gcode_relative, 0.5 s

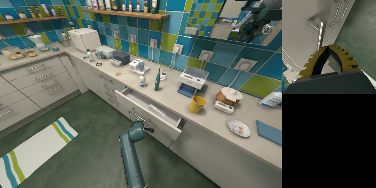R 594 -166 746, 60 -28 -75, -68 31 -66, 0. Base. Head -25 45. Camera 273 -33 1386, 64 -30 -71, -42 -91 0

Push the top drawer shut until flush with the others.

G91 G1 X40.4 Y-80.9 Z-0.5 A0.0 B0.0 C0.0 S0.4
